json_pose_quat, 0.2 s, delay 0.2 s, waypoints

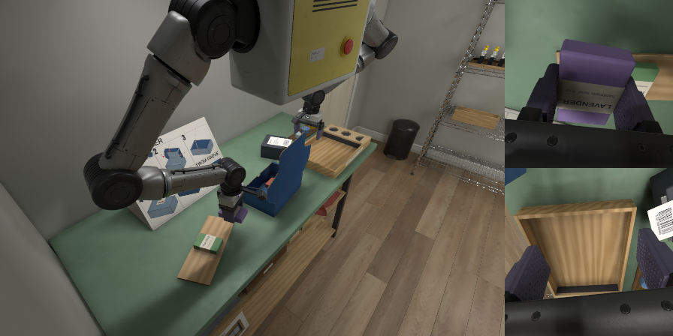R 162 -317 199, 0 0 -100, 98 22 0, 94. L 82 173 108, 0 1 -100, -44 90 1, 56. Base. Camera -437 538 768, 60 -53 -60, -67 -74 -1
{"right": {"position": [0.162, -0.317, 0.199], "rotation": [0.002, 0.624, 0.782, 0.001], "gripper": 0.094}, "left": {"position": [0.082, 0.173, 0.108], "rotation": [0.000, -0.224, 0.975, 0.003], "gripper": 0.056}, "base": [0.000, 0.000, 0.000]}

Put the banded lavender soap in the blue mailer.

{"right": {"rotation": [0.002, 0.628, 0.778, 0.000]}, "left": {"position": [0.105, 0.070, 0.119], "rotation": [0.000, -0.172, 0.985, -0.001], "gripper": 0.053}, "base": [0.000, 0.000, -0.001]}
